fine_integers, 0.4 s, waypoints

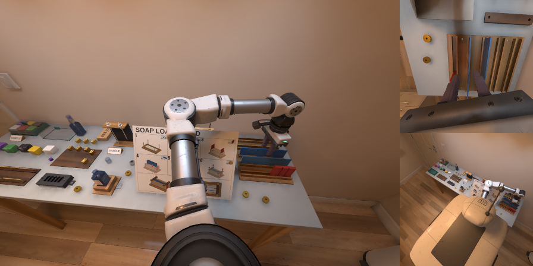R 682 -246 1013, 0 1 -100, 96 27 0, 34. Base. Camera 253 8 1486, 73 7 -68, 10 -100 0
68208,-24629,101317,-18971,-24935,-169,3391,0,0,0

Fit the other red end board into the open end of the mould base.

63807,-33483,100662,-21633,-22679,-54,3391,-4,-3,0
